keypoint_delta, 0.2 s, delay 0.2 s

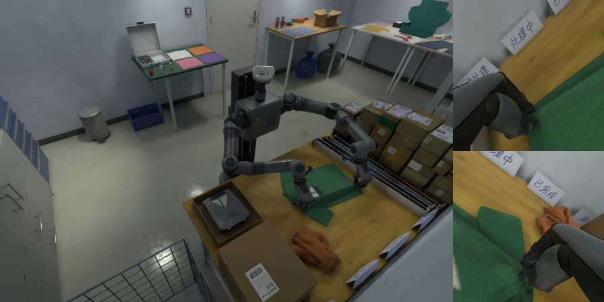R 411 1061 721, 0 100 0, 35 0 -94, 1, tips 16 35 124, 24 51 125, 6 53 125, -13 48 121. L 754 1060 852, 0 100 0, -36 0 93, 0, tips 17 -35 125, 24 -51 125, 6 -50 125, -13 -47 121. Base. Camera 1103, 0 68 73, 100 0 0

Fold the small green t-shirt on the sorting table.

R500457500502500496499500504t504531486i498481491m500490495r500500500 L500458500t504467485i498519492m500510495r499500500 B500500500
